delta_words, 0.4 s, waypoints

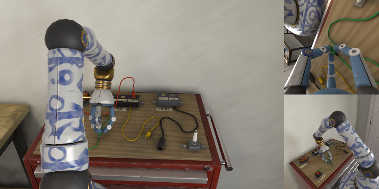R -156 579 685, -6 82 -57, 9 57 81, 12, tips 0 -13 145, 13 6 145, -13 6 146. Base. Camera 620, 0 53 85, 100 0 0

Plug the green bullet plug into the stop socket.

R left 1 up 14 near 19 tipaway 0 close 12t500501500i496499498m503500499 B500500500
